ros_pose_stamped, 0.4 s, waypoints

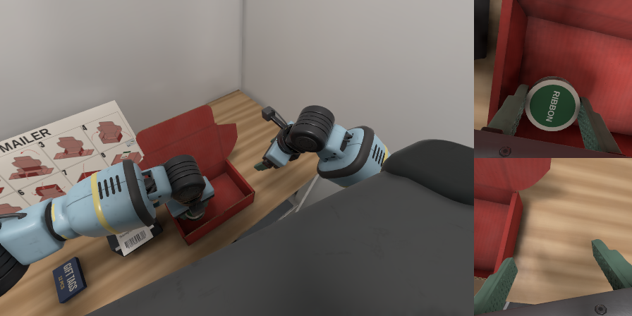R 448 -271 155, 49 9 -87, 51 -83 20, 89. L 416 -22 68, 14 3 -99, 16 -99 -1, 57. Base. Head -25 52. Camera 146 -32 614, 56 -26 -79, -42 -91 0
right_pose: {position: {x: 0.4475, y: -0.2710, z: 0.1545}, orientation: {x: 0.923, y: 0.286, z: 0.256, w: 0.029}}
right_gripper: {position: 0.0895}
left_pose: {position: {x: 0.4161, y: -0.0219, z: 0.0680}, orientation: {x: -0.994, y: -0.082, z: -0.072, w: 0.009}}
left_gripper: {position: 0.0569}
base: {forward: 0.0000, left: 0.0000, turn_left: 0.000}
head: {pan: -0.438, tilt: 0.906}

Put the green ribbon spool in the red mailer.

right_pose: {position: {x: 0.4474, y: -0.2710, z: 0.1544}, orientation: {x: 0.923, y: 0.286, z: 0.256, w: 0.029}}
left_pose: {position: {x: 0.4155, y: -0.0226, z: 0.0220}, orientation: {x: -0.994, y: -0.081, z: -0.073, w: 0.008}}
left_gripper: {position: 0.0531}
head: {pan: -0.436, tilt: 0.906}
